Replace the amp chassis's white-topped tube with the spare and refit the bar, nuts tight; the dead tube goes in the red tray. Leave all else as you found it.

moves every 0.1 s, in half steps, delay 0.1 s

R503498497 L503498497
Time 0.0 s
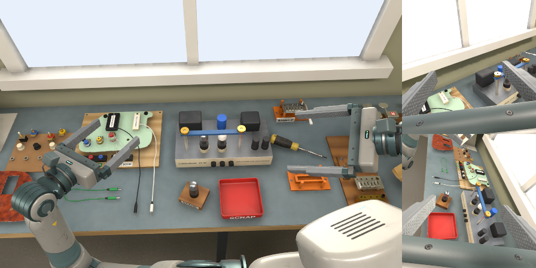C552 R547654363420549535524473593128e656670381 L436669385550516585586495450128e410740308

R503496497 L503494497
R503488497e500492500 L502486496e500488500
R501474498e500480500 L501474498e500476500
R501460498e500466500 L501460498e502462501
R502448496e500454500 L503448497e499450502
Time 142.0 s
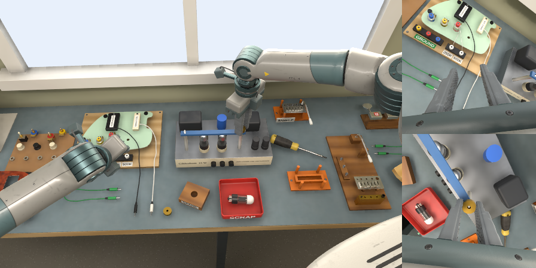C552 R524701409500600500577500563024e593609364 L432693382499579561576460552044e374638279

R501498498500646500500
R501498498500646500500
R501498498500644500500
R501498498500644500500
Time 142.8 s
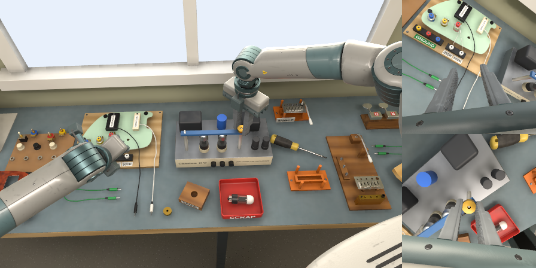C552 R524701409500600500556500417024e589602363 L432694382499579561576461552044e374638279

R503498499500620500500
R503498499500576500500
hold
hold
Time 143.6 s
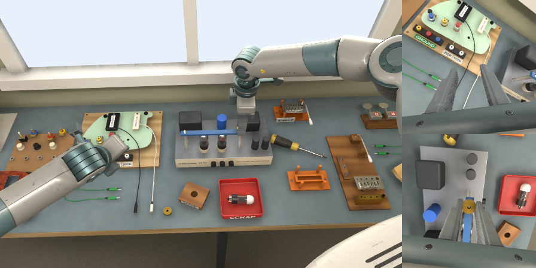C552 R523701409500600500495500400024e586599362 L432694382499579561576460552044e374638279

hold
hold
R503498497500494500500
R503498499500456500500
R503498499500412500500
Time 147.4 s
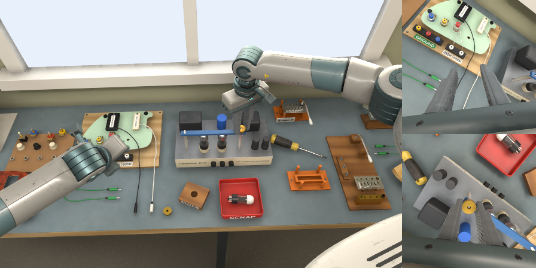C552 R524701409500600500413500451026e596620366 L432694382499579561576460552044e374638279

R502498496500582500500
R502498496500612500500
R502498496500626500500
R502498496500630500500
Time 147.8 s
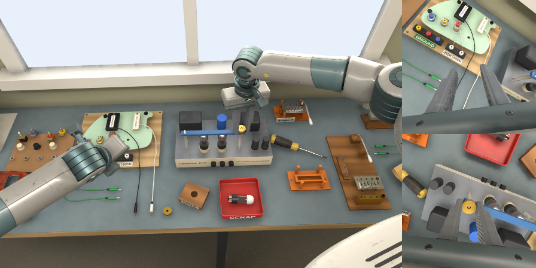C552 R524701409500600500400500494026e596618365 L432694382499579561576461552044e374638279

R502498496500632500500
R502498496500632500500
R502498496500632500500
R502498496500630500500e487486499
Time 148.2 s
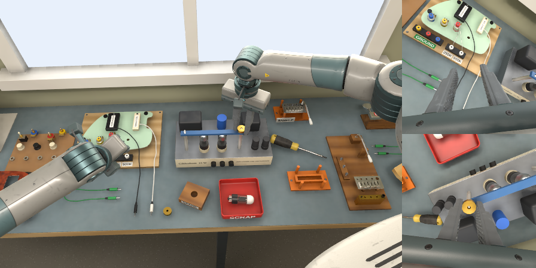C552 R524701409500600500423500564026e595616365 L432694382499579561576460552044e374638279

R502498496500630500500
R501498498500630500500
R501498498500632500500
R501498498500632500500
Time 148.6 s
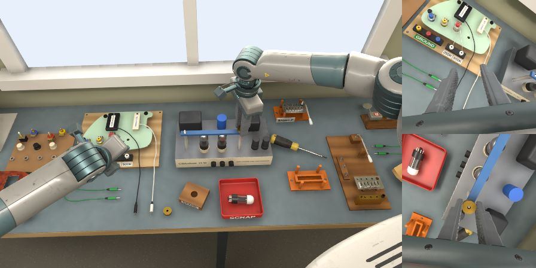C552 R524701409500600500486500599026e594614365 L432694382499579561576461552044e374638279

R501498498500632500500
R501498498500632500500
R501498498500632500500
R501498498500630500500
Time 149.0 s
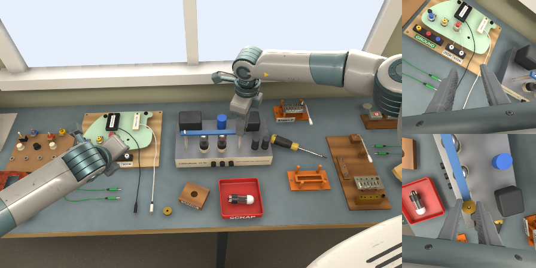C552 R524701409500600500558500582026e594612365 L432694382499579561576460552044e374638279

R501498498500630500500e484484497
R501498498500630500500
R501498498502630501500
R501498498502626501500
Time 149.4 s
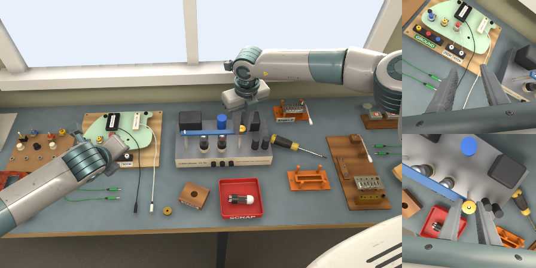C552 R524701409500600500598500521026e592608364 L432693382499579561576460552044e374638279

R501498498500622500500
R501498498500618500500
R501498498500616500500
R501498498500616500500
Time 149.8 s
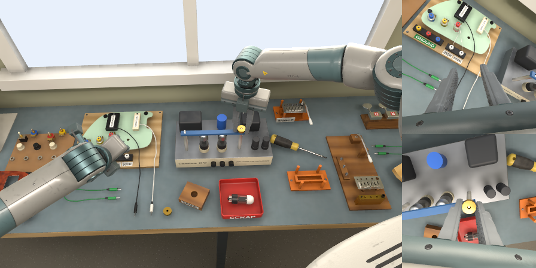C552 R524701409500600500589500454026e591605364 L432694382499579561576461552044e374638279

R501498498500616500500
R503498499500614500500e478482495
R503496499500608500500
R503496499500578500500
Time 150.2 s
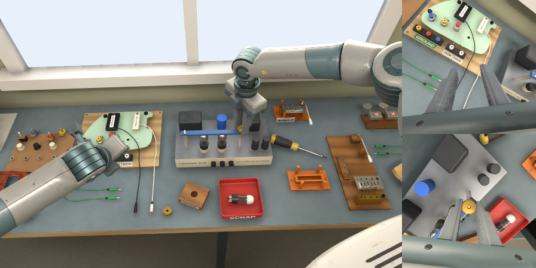C552 R523701409500600500543500410025e588602363 L432694382499579561576461552044e374638279

hold
R503496499500518500500
hold
hold
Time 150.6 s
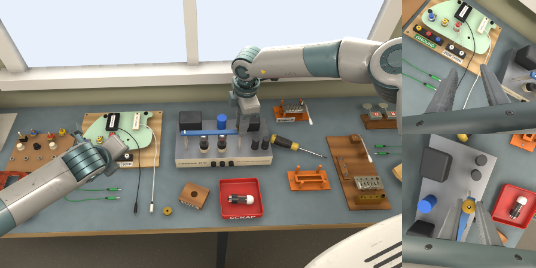C552 R523701409500600500519500402026e588601362 L432694382499579561576460552044e374638279

hold
R503496497501502498518 L529506478487500501500
L555514459471500501500
L585520439459500500500
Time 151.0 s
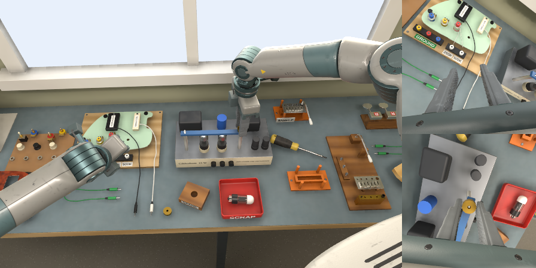C552 R523701409500600500518500402044e587600362 L433694381499581558576462554044e375640283

R503496497 L598522429452500501500
R503472499 L605524424448500499500
R504442495501500503500 L605528419445500500500
R520418489508494506500 L600542421445500500500e567550612
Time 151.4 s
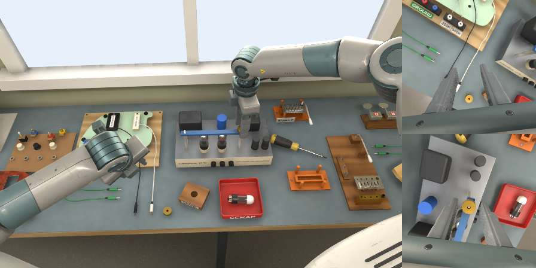C552 R524699409501600500518500402044e588598362 L449698370500594535575477562044e382650300

R540412478516490509500 L591560426448502499500
R568430469525482513500 L569588443457502499500
R587454459531476518500 L545604463468500499500
R601474452538472519500 L522604479480500500500
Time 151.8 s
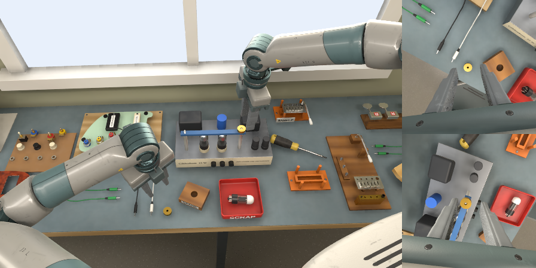C552 R530686407495599510524511403044e604584357 L463709359500600508576495565044e391658312

R606484448540470519500e661450450 L509588489488500502500
R605486443540470518500e676492452 L502558494
R602488442541470516500e699546453 L502528496498500499500
R599486447542472514500e709592451
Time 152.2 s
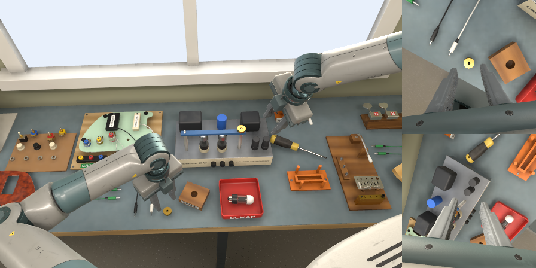C552 R548684399482593530537535414044e633579349 L464723357500600500576500565044e393664311

R595486452542474514500e699620443 L503500499500500500500
R582484462536480511500e668616440
R566486470532484507500e630600443
R541490481
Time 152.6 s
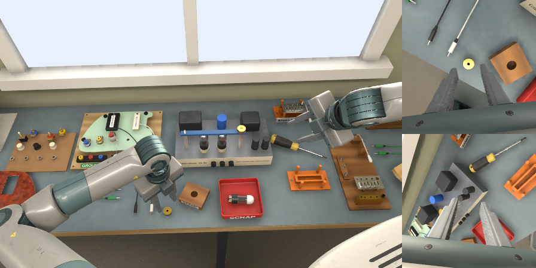C552 R563682391469583547544556430044e663597339 L465724357500600500576500565044e393664311

R518496488510496502500
R504498495
hold
hold
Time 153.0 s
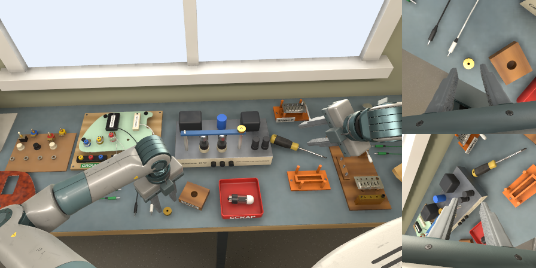C552 R566681390467579551545561435044e667601337 L464724357500600500576500565044e393664311

hold
L501522498500496500500
L499544497500494500500
R501498498 L499560497500494500500
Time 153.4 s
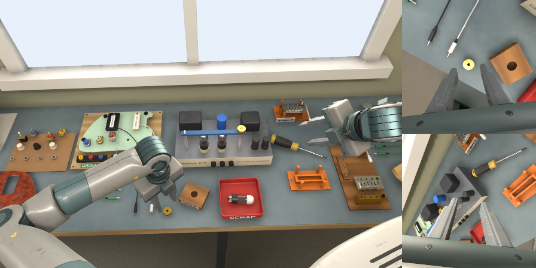C552 R566681389467579551545561435044e667601337 L464727357500600500575500567044e394665311

L501558498500494500497
L501554498
L501548498
L502532496
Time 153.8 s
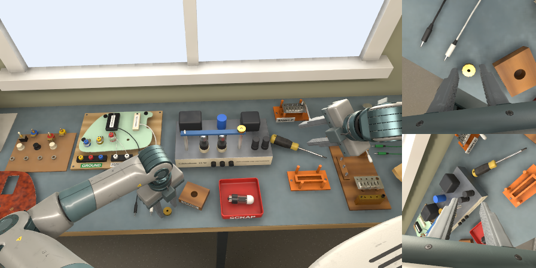C552 R566681390467579551545561435044e667601336 L464736357500600500573500569041e395669309

hold
L501504498
hold
L501498498502500501460
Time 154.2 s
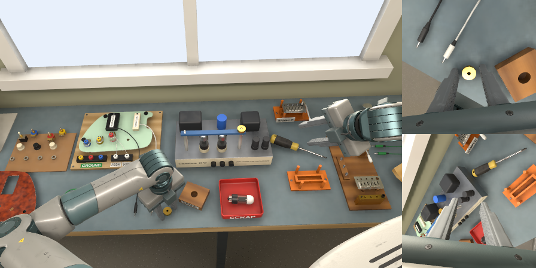C552 R566681390467579551545561435044e667601336 L464739357500600500573500569041e395670308

L501498498
hold
hold
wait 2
L501468498
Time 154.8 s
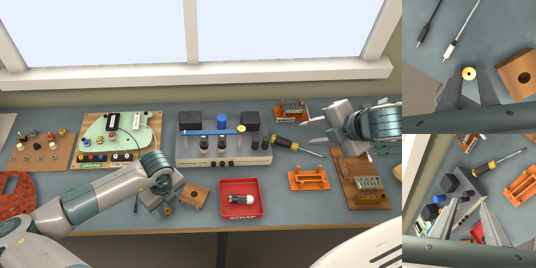C552 R566681390467579551545561435044e667601336 L464739357500600500573500569026e395670308

L501436498
L502402501500498500500
L504384502498492499500e494452530
L505372509498482499500
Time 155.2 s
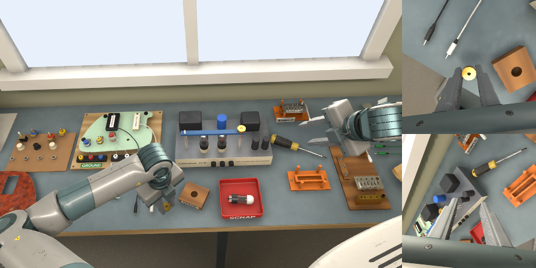C552 R566681390467579551545561435044e667601336 L465726358500600501572500570026e394666311

L507368514498472499500e503436547
L511370520500464500500e506430551
L514372523500460500500e507408555
L516376533500456500500e513394560
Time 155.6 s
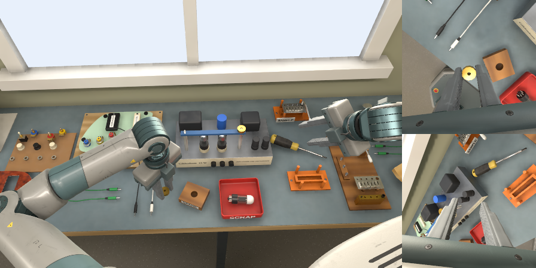C552 R566681390467579551545561435044e667601336 L466705361500600501558499581026e394654318

L518380545500452500500e518392560
L521394566500450500500e528402562
L526412585500450500500e539412565
L532438603500452500500e551436568
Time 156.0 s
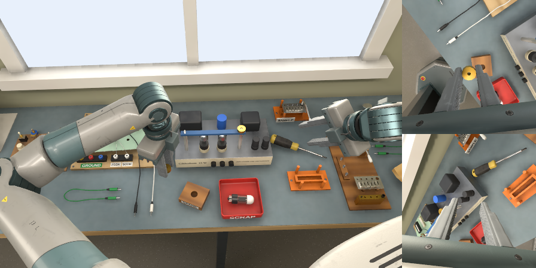C552 R566681390467579551545561435044e667601337 L469687371500600500533500594026e398637328

L533458615500454500500e565456572
L532478621502456501500
L531486625502460501500
L530494622504462502500
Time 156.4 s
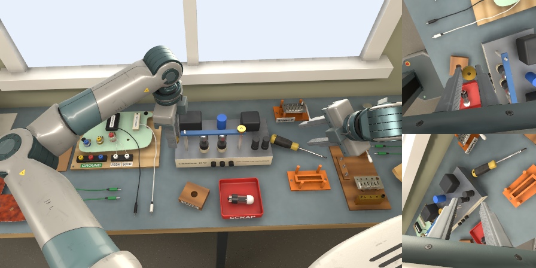C552 R567681390467579551545561435044e667601337 L474682390500600499508501600026e409631340

L529498613504464500500
L523514588504472500500
L514528558503482499500
L507530529502492501500
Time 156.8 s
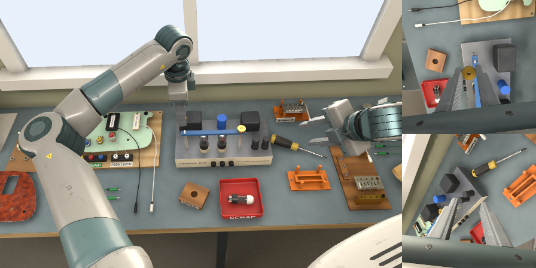C552 R567681390467579551545561435044e667601336 L479683407500600500491500600026e419631347

hold
hold
hold
hold
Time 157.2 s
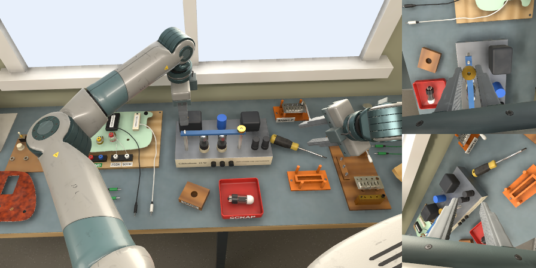C552 R567681390467579551545561435044e667601336 L479686408500600500490500599026e420632348

hold
L499520497
L497540497
L497554497
L497552497
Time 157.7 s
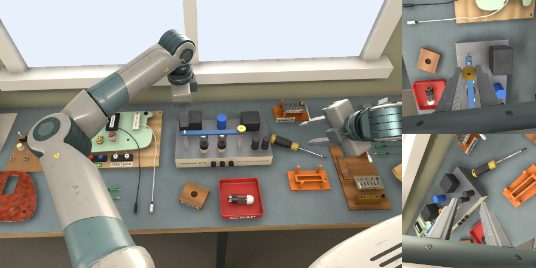C552 R567681390467579551545561435044e667601336 L479690408500600500490500599026e420635348

L499544497
L499536497
L501530498
L501524498
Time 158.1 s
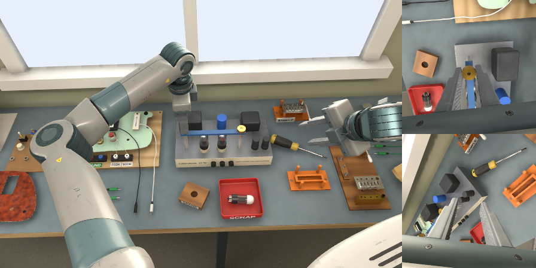C552 R567681390467579551545561435044e667601336 L478697408500600500490500599026e420639347

L502516496
hold
hold
L499500497
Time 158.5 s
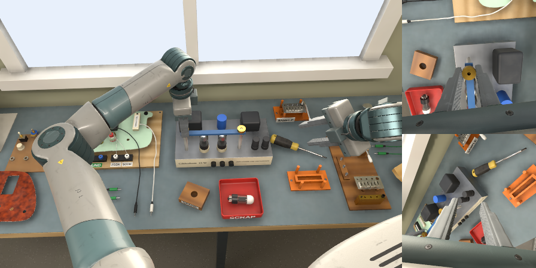C552 R567681390467579551545561435044e667601336 L479700408500600500490500599026e420640347

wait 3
L501500498500506500500
L501500498500544500500
L501500498500588500500
L501500498500622500500
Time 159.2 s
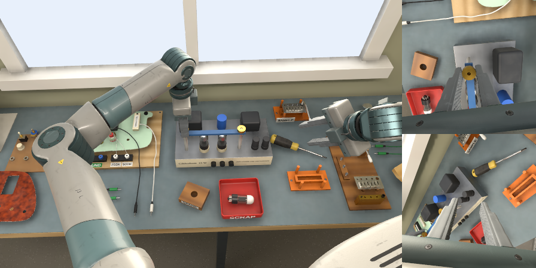C552 R567681390467579551545561435044e667601336 L479700408500600500502500600026e420639347

L499500497500636500500
L499500497500640500500
L499500497500642500500
L499500497500644500500
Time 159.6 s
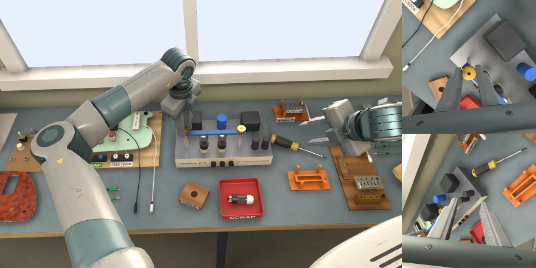C552 R567681390467579551545561435044e667601336 L479700408500600500570500571026e419638347

L499500497500644500500
L499500497500642500500
L499500497500642500500
L499500497500642500500e503490503
